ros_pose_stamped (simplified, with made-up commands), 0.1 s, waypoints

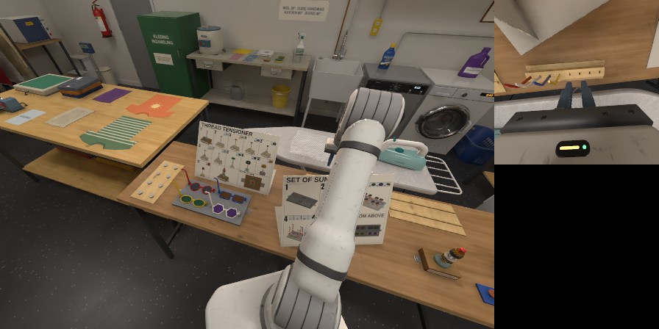R 542 -399 1020, 2 0 -100, 56 83 1, 16. Base. Head -13 44. Camera 4 132 1637, 70 -16 -69, -22 -97 0
pose: {position: {x: 0.5419, y: -0.3987, z: 1.0201}, orientation: {x: 0.290, y: 0.957, z: 0.001, w: 0.008}}
gripper: {position: 0.0160}
base: {forward: 0.0000, left: 0.0000, turn_left: 0.000}
head: {pan: -0.226, tilt: 0.767}

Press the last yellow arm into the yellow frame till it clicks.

pose: {position: {x: 0.5314, y: -0.4401, z: 1.0145}, orientation: {x: 0.271, y: 0.963, z: 0.002, w: -0.006}}
base: {forward: 0.0005, left: 0.0000, turn_left: 0.000}
head: {pan: -0.229, tilt: 0.768}
